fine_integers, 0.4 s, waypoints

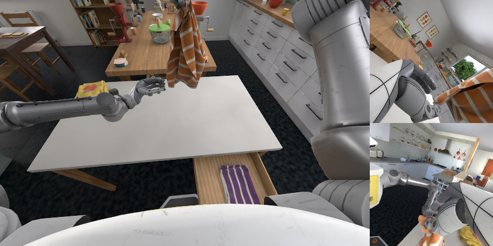R 578 -41 1347, -42 13 -90, -26 93 26, 0, tips 18 45 133, 24 60 136, 6 61 136, -11 55 131. L 608 57 1069, 7 -100 1, -100 -7 -1, 31, tips 15 -28 133, 25 -75 135, 7 -76 135, -11 -77 132. Base. Camera 131 -6 1413, 60 -5 -80, -9 -100 0
57821,-4103,134720,4441,-26798,-2879,0,1778,4534,13306,2431,5986,13551,590,6094,13587,-1111,5481,13128,60811,5714,106854,12528,-11749,12675,3136,1495,-2821,13345,2487,-7530,13505,656,-7623,13529,-1107,-7731,13167,0,0,0

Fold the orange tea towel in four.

57801,-4085,134746,4442,-26804,-2874,0,1978,6433,12503,2231,4688,13032,579,5316,13249,-1111,5500,13102,60771,5026,106931,12735,-11724,12711,3550,1396,-2510,13419,2487,-7630,13566,657,-7706,13598,-1110,-7726,13170,9,2,0
